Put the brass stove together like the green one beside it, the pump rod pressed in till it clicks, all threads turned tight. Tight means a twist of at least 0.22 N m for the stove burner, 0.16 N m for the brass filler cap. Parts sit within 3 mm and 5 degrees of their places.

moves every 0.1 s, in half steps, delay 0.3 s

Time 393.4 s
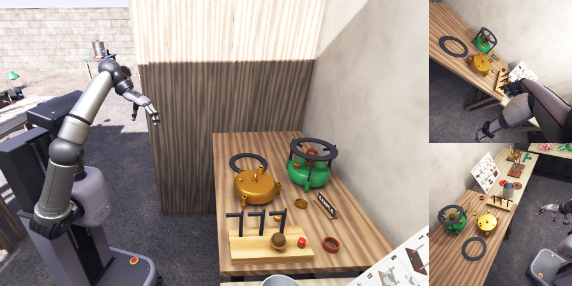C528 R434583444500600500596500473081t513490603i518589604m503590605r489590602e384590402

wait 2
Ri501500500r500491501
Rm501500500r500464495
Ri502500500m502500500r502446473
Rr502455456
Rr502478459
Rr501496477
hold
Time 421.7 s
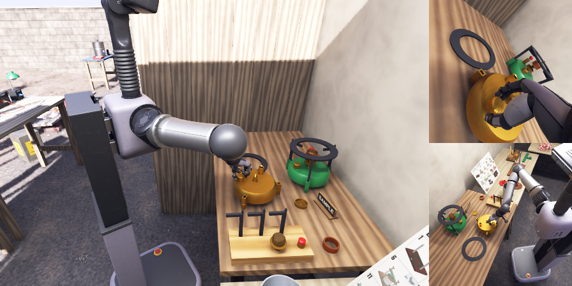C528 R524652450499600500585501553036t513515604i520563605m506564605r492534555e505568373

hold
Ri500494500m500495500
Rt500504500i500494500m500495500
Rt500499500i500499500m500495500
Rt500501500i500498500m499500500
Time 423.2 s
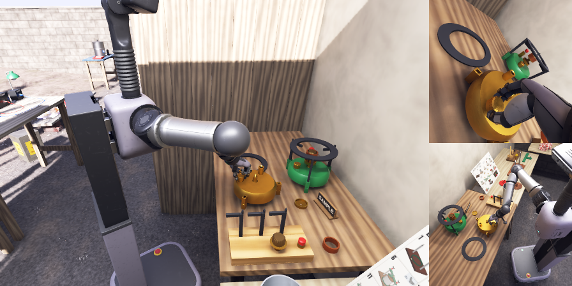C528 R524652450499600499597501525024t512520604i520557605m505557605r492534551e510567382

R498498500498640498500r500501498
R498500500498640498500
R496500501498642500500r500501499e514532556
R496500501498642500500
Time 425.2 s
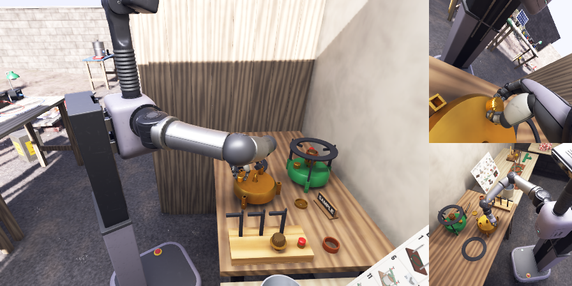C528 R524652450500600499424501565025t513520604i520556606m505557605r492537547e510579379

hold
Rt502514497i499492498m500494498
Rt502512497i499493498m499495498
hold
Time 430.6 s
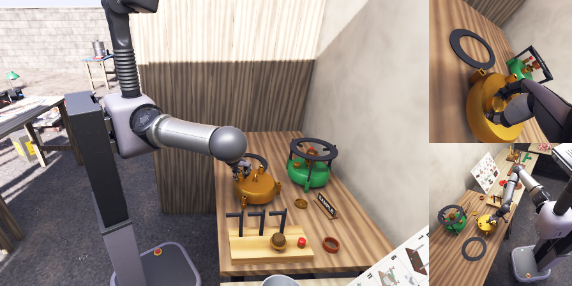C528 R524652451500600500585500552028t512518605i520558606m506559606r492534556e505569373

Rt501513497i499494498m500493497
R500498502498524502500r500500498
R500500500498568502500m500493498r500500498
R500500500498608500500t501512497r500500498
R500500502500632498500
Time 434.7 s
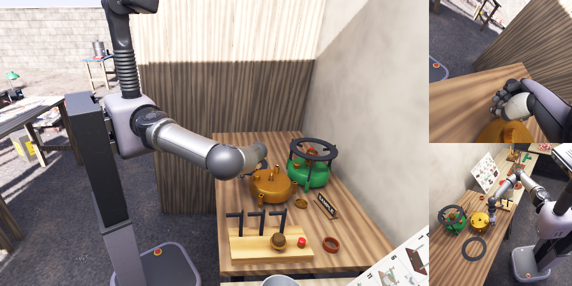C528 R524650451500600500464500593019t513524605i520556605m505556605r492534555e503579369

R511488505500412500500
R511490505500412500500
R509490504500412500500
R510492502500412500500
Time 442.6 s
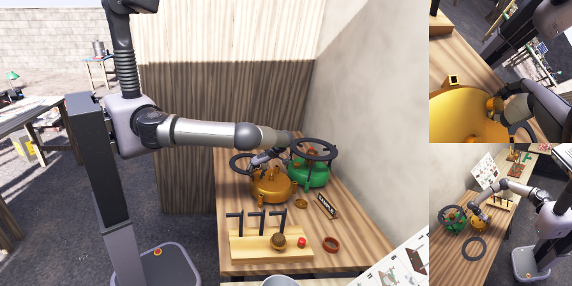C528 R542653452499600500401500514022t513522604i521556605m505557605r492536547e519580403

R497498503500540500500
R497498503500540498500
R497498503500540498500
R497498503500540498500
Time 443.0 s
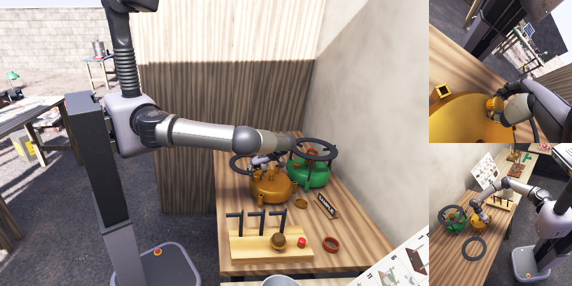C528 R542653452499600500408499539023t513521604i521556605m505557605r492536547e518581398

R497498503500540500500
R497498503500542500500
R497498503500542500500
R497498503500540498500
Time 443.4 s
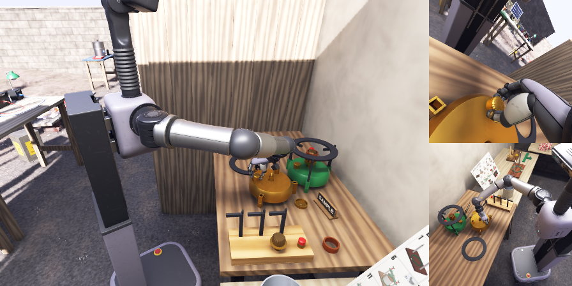C528 R542653452499600500420500559023t513521604i521556605m505557605r492536547e516580392

R497498503500540498500
R499498504500540498500
R499498504500542500500
R499498504498542500500
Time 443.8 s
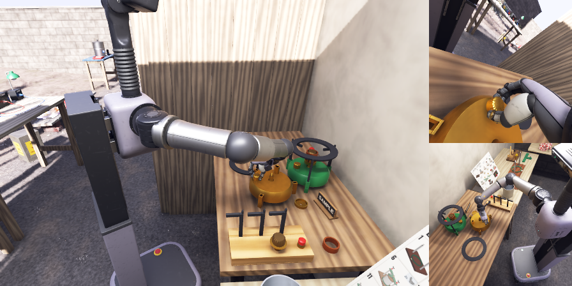C528 R541653452499600500436499577022t511521604i521555605m506557605r492536547e514579386

R501498504498536498500
R501498506498528498500t509531487m499484493r500501500
R501498504500520498500
R501498504500516498500
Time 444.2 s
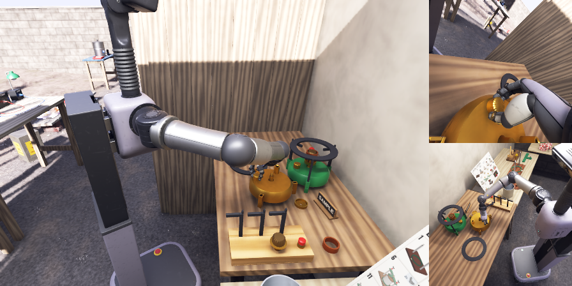C528 R541653452499600500456500590022t508521604i521554605m506557605r492536547e511579381

R501498504500514498500t511531487
R501498504500514498500
R500500502500500500500t513532487
hold
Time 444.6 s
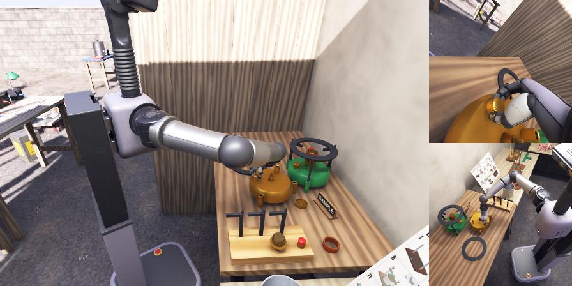C528 R541653452499600500467500594022t508521604i521554605m506557605r492536547e510578379

hold
hold
hold
Rt513529489i497487496m498485494
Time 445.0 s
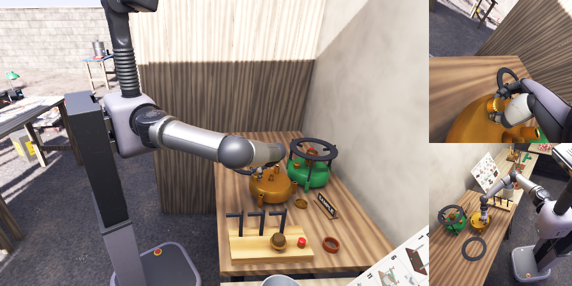C528 R541653452498600500467499594022t509521604i521554605m506557605r492536547e510578379

Rt506514497i498494498m499493498
Rt500499500i500501500m501500500
Rt500498500i500502500m501502500
Rt500497500i500503500m501503500
Rt501497500i500504500m500504500
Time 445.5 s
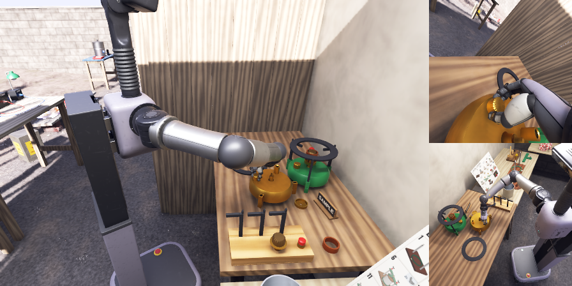C528 R541653452498600500466499594023t509521604i521555605m505557606r492536547e510578379

Rt502492500i500509500m500508500r500499503
Rt503494500i499508500m499505500r500499504
Rt503497500i499505500r500499504
R498498502r500499505
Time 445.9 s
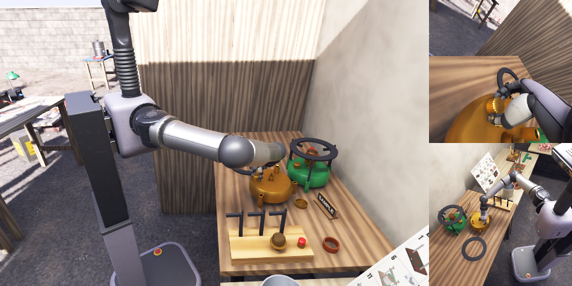C528 R541653452499600500467499594031t509517604i521559605m506561606r492536547e510578379

hold
Rt501501500r500499504
hold
hold
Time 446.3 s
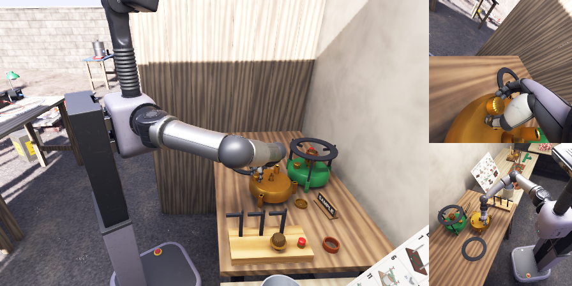C528 R541653452499600500467499594040t512513604i520565605m505566606r492535552e510578379

R500472500500496500500t501494500i500506500m500505499
R502448498500488500500t500487500i500513500m500513499
R509438496500466500500i500513500
R518448494498442500500
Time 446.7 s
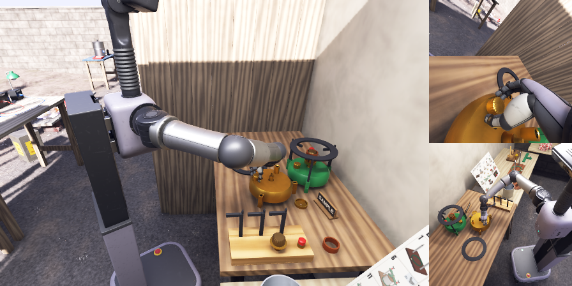C528 R541652452499600500466499594041t512513604i520566605m505566606r492534555e510578379

R525464491498424500500m500503500
R529474490500416500500
R529482488500414500500
R529484488500414500500
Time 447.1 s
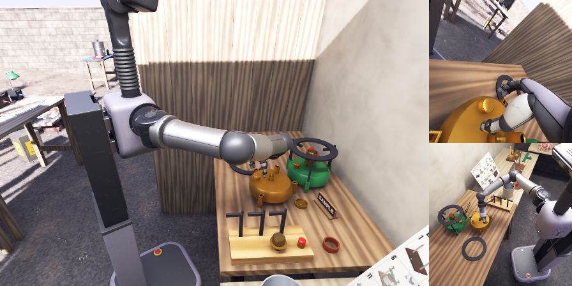C528 R544643451499600499442500581065t512501604i520579605m505578605r492534555e513576383

R527488488498414500500
R527490488498414500500
R527492488498414500500
R527492488498414502500
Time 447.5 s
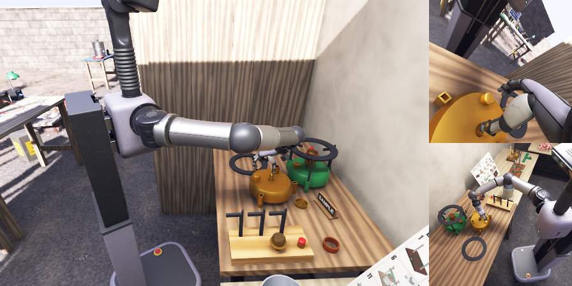C528 R549641449499600499410500544066t512500604i520579605m505579605r492534555e518576397

R527494488498414500500
R527494488500414500500
R527496488500414500500
R527496488500414500500
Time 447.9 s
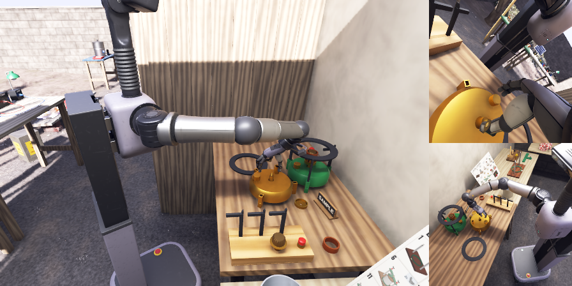C528 R554640447500600498400500495066t512500604i520579605m505579605r492534555e520577411

R527498488500414500500
R527498488498414500500
R527498488498414500500
R527500488498414500500
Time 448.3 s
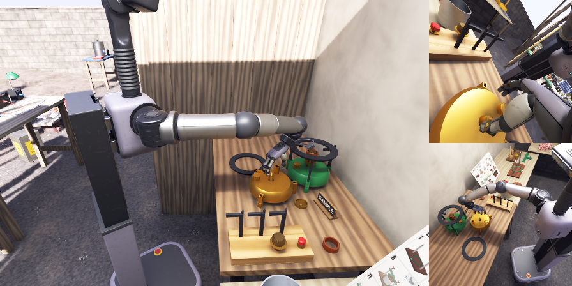C528 R559640444500600499415500448066t512500604i520579605m505579605r492534555e520577419

R527502488500414500500
R527502488500414500500
R527504488500414500500
R529504488500414500500
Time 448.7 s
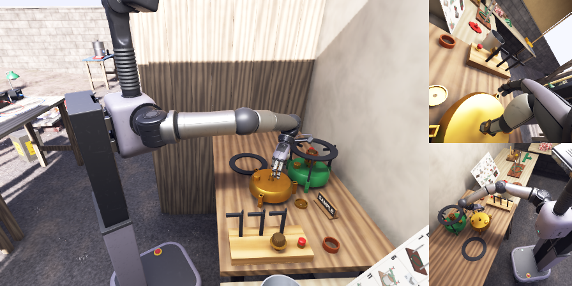C528 R565640442501600498451499413066t512500604i520579605m505579605r492534555e520574420

R527506488500414502500
R527506488500414502500
R527508488500414500500
R527508488500416500500
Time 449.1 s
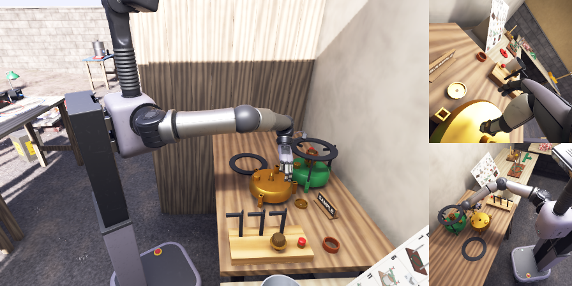C528 R570641440501600499499499400066t512500604i520579605m506579605r492534555e520570414

R527510488500416500500e491492441
R528512486500416500500e490500436
R527516488500414500500
R527518488500414500500
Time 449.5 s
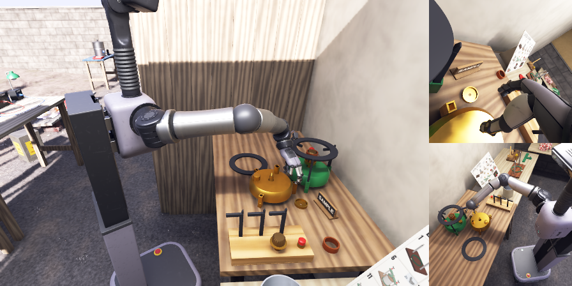C528 R575643438501600500547499412066t512500604i520579605m505579605r492534555e519567406

R527520488498414500500
R527524488498414500500
R528532486498416500500
R527538488500420500500
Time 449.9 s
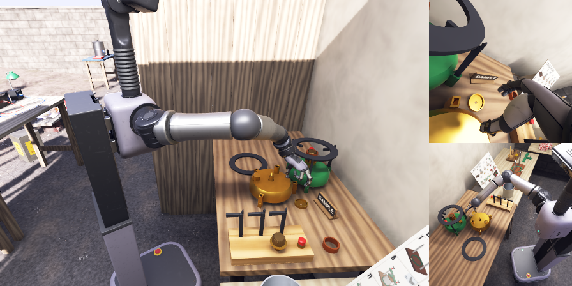C528 R580646436501600500584499445066t512500604i520579605m505579605r492534555e517568396

R523550489500432500500
R518556492500446500500
R510554494500466500500
R502544498
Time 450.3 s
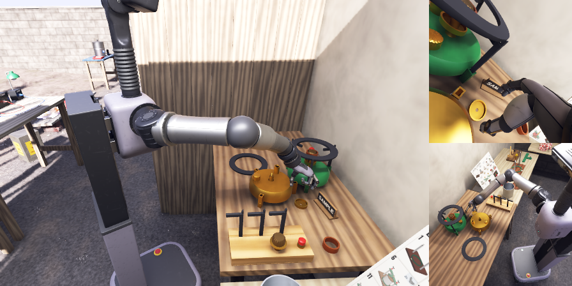C528 R585652433500600499599499489066t512500604i520579605m505579605r492534555e515571389

R500528502
R500514502
hold
hold
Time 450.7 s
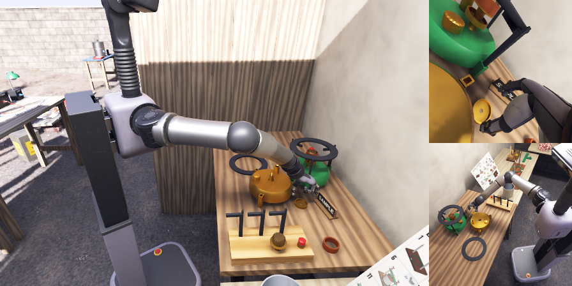C528 R586661433500600499600500504066t512500604i520579605m505579605r492534555e516574391

hold
hold
hold
hold
R496496501
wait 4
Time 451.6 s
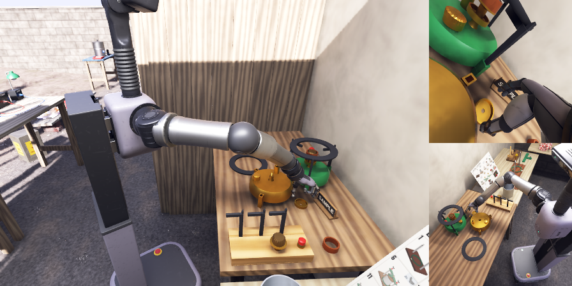C528 R586661433500600499600500503066t512500604i520579605m505579605r492534555e516574391

R498516498
R497532495
R497546493
R499546496
R498538498502502500500
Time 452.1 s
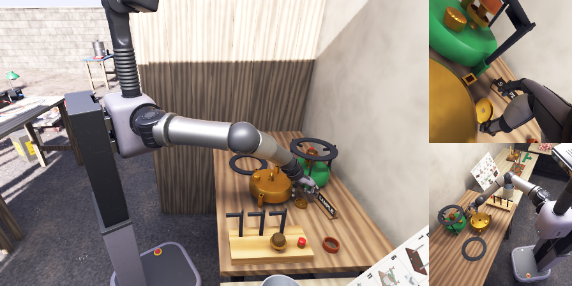C528 R586663432500600500600500503066t512500604i520579605m505579605r492534555e516575391

R498528500
R498516502
hold
hold
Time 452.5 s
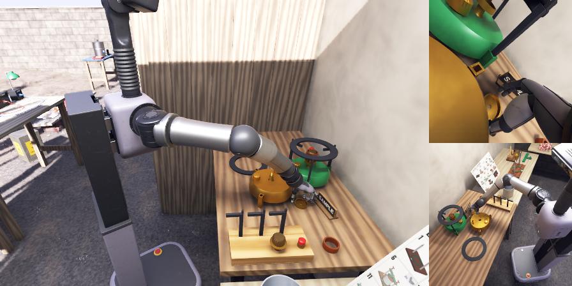C528 R586670432500600500600500503066t512500604i520579605m505579605r492534555e517579394

hold
Rt501505500i500496500m500495500
Ri500495500
Rt500506500m500495500
Rt500505500i500495500m500495500
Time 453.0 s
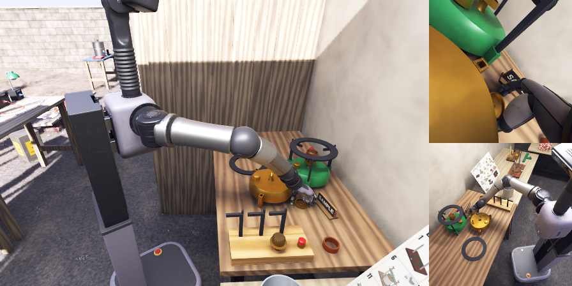C528 R586672432500600500600500503066t512500604i520579605m505578605r492534555e517580395

Rt500505500i500495500m500495500
Rt500505500i500495500m500495500
Rt500505500i500495500m500495500
Rt500499500i500495500m500500501
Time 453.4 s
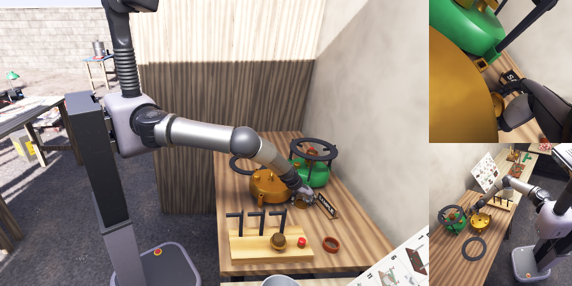C528 R586672432500600500600500503053t513507604i520573605m505572605r492534555e517580395

Rt500504500i500499500m500499500
Rt501513499i499496500m500495499r500500498
Rt501522497i499493499m500491498
Rt501523497i499490499m500490498r500500497
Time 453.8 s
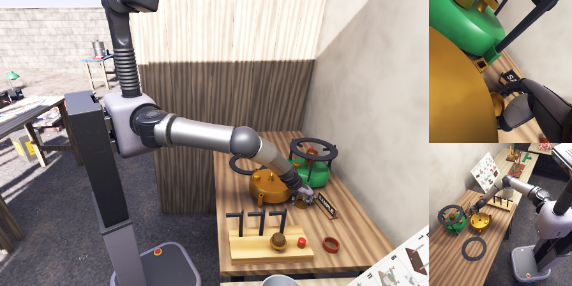C528 R586672432500600500600500503049t513507604i520568605m505569605r492534555e517580395

Rt501523496i499488498m500488497
Rr500500498
Rr500500498
Rr500500498
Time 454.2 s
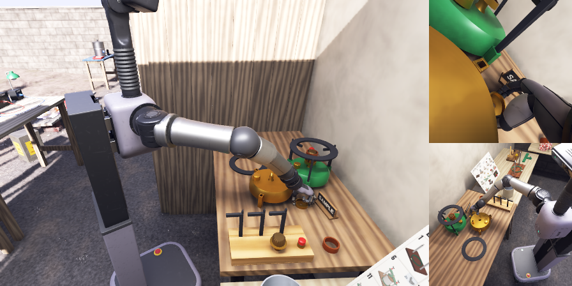C528 R586672432500600500600500503045t513511605i520568605m506569605r492534552e517580395

hold
Ri499489499r500500498
hold
R498484500e496496489
R498460502r500501498e493486476
R498428502e487466468
R496400501e484452462
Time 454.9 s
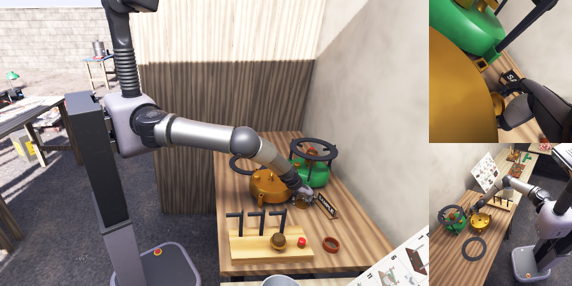C528 R586671432500600500600500503045t513511605i520568605m506569605r492534549e517580394

R491380504500498500500e480450454
R483372511500496500500m499488498r499501499
R468378524500490500500
R447392535498486500500
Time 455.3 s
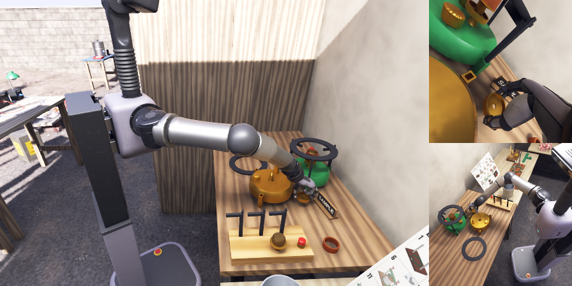C528 R586657432500600500600500503045t513511605i520568605m506569605r492535547e515573388

R425414551498480502500
R410438562498476502500
R401462568500474502500
R398482569500474500500
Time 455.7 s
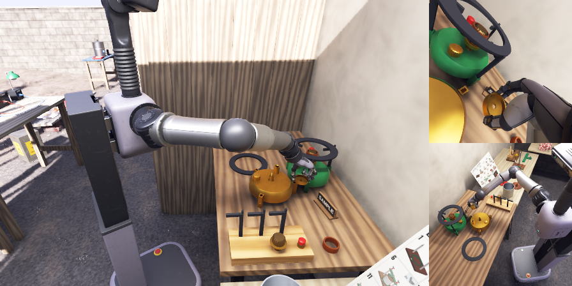C528 R579639437500600500600500510045t513511605i520568605m505569605r491536547e510567380

R410504562500478500500
R430526548500482500500
R456540531
R478542516e508516508
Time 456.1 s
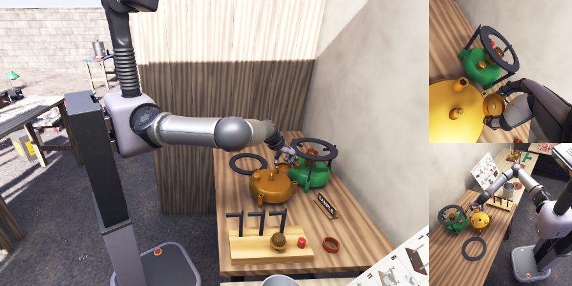C528 R563634448500600500597500524045t513511605i520568605m505569605r491536547e508565378

R490532506
R498518502
R498508502
R498502502500498500500
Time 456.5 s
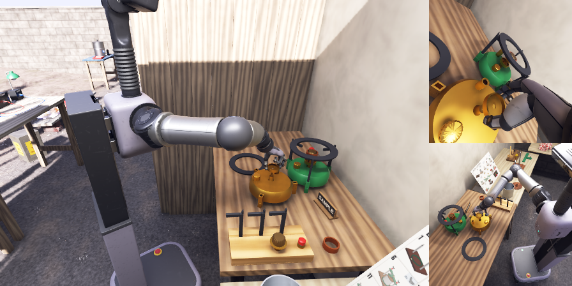C528 R557641452500600500596500529045t513511605i520568605m505569605r491536547e510566380

hold
hold
hold
hold
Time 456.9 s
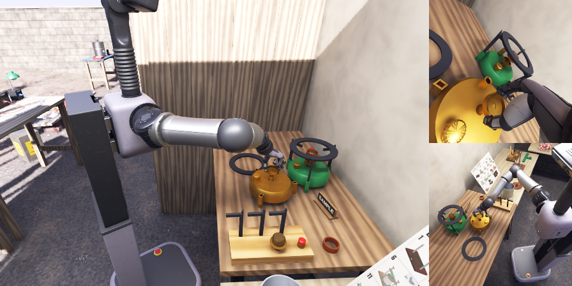C528 R557642452500600500596500529045t513511605i520568605m505569605r491536547e510567380

R500500502498502498500
R499502504497502495500
R499506506495502495500
R497506505493500494500
R497508503
R498510502
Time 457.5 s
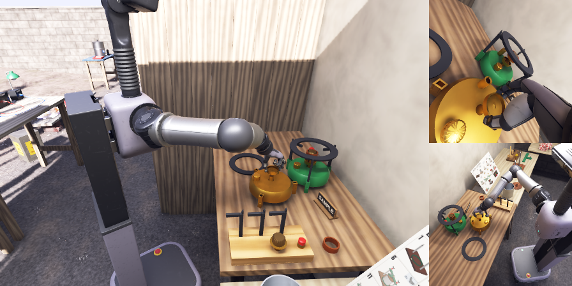C528 R557643452501600499596499529045t513511605i520568605m505569605r491536547e510567381

R498512502
R498512502
R498512502
R498512500
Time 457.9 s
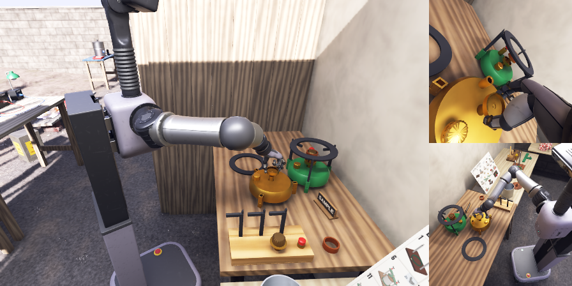C528 R557644452503600496596498529045t513511605i520568605m505569605r491536547e511567383

R500512500
R500510500
R498510502
R498512502
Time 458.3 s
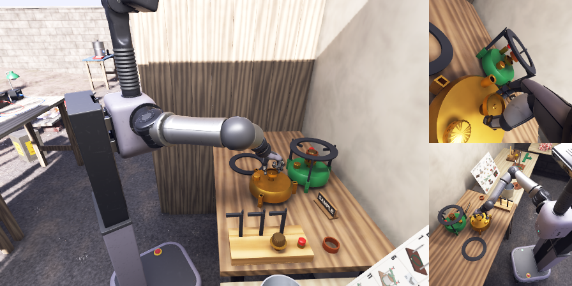C528 R557647452503600496596498529045t513511605i520568605m505569605r491536547e512568383

R498512502
R498512502
R498498502
hold
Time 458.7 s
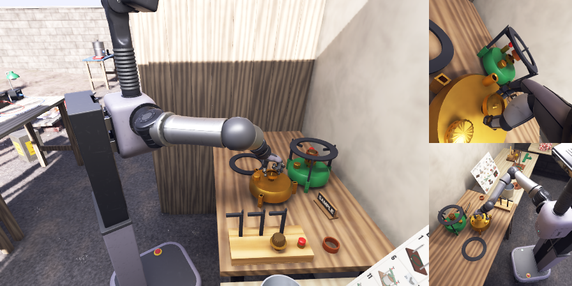C528 R557649452503600496596498529045t513510605i520568605m505569605r491536547e512568384

hold
hold
hold
hold
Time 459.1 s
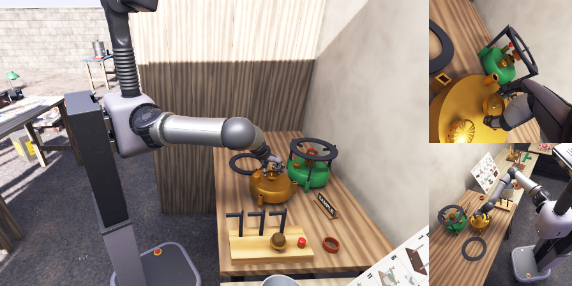C528 R557649452503600496596498529045t512511605i520568605m505569605r491536547e512568384

Rt501516497i499492499m501491498
Rt500505500i500498500m500497500
Rt500499500i500501500m500501500
Rt500498500i500503500m499503500
Rt500497500i500504500m500504500
Rt500496500i500505500m500504500
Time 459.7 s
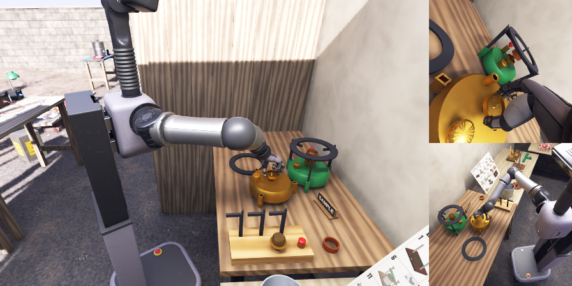C528 R557649452503600496596498529047t512509605i520568605m505569606r491536547e512568384

Rt500494500i500505500m500505500r500499504
Rt500496500i500504500m500503500r501498505
Rr501498506
Rr500499505
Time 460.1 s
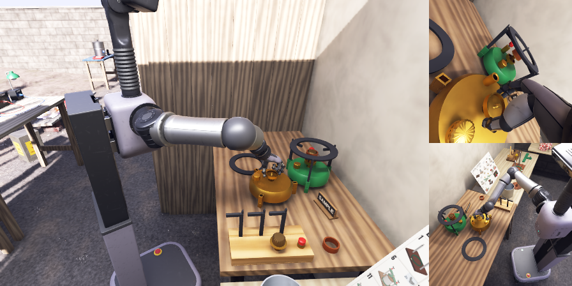C528 R557649452503600496596498529056t512505605i520573605m505574606r491536547e512568384

R498492500r500500504
R498470491500502500500
R495446476
R490430442502506500500
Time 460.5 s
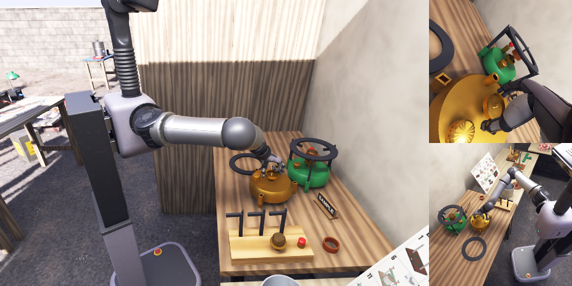C528 R557649452503600496596498529060t512503605i520575605m505575606r491534554e512568384

R485426411502510500500
R482432387502512500500
R480438379502512502500
R479446374502512502500
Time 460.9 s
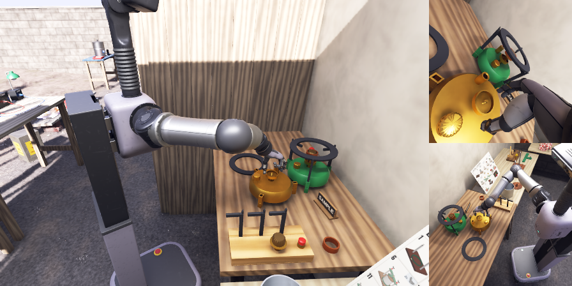C528 R556639444503600497597498526061t512503605i520576605m505575606r492534555e506568374

R478452372502512502500e383624426
R479460368502512502500
R477466364500512502500
R478474362500514502500
